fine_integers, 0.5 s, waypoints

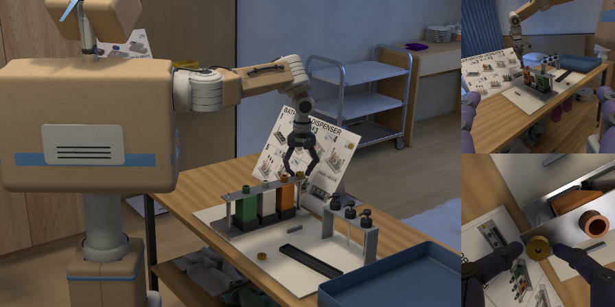R 400 -565 982, 0 0 -100, -8 100 0, 33, tips 0 -25 146, 0 24 146. L 365 152 1162, -13 -99 -7, -99 14 -7, 126, tips 0 75 146, 0 -74 147. Base. Camera -1429 -368 1784, 93 2 -37, 2 -100 0
39976,-56486,98175,1305,-31368,-45,3272,0,-2501,14594,0,2431,14595,36459,15219,116217,11197,-13716,11270,12610,0,7456,14601,0,-7409,14653,0,0,0

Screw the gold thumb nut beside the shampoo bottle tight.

39794,-56541,97972,17648,-26024,-5,3286,0,-2518,14596,0,2524,14691,36449,15195,116097,11194,-13713,11272,12610,0,7458,14600,0,-7410,14652,-12,13,-7
